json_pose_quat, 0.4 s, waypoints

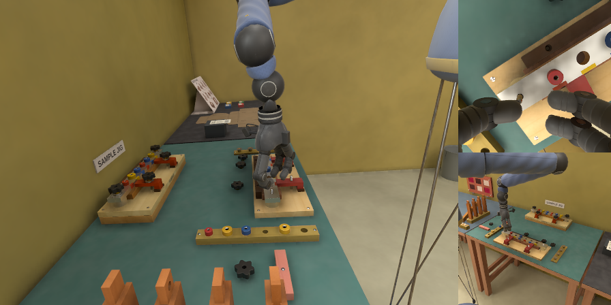R 538 -60 84, -3 -6 -100, -47 -88 7, 26, tips 0 -25 159, 15 23 160, -15 23 160. Camera 511 585 426, 21 -91 -36, -98 -19 -9
{"arm": {"position": [0.538, -0.060, 0.084], "rotation": [0.035, 0.970, -0.242, -0.005], "gripper": 0.026, "thumb": [0.000, -0.025, 0.159], "index": [0.015, 0.023, 0.160], "middle": [-0.015, 0.023, 0.160]}}

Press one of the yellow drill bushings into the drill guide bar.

{"arm": {"position": [0.521, 0.037, 0.070], "rotation": [0.019, 0.911, -0.412, -0.006], "index": [0.015, 0.024, 0.160], "middle": [-0.015, 0.023, 0.161]}}
